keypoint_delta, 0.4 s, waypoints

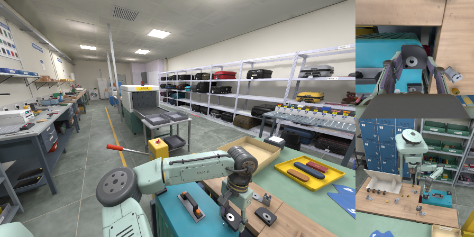R 202 480 321, 1 100 -2, 54 -2 -84, 57. Base. Head 37 17. Camera 535, 0 29 96, 100 0 0

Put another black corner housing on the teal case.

R495512507512502482499498504 B500500500
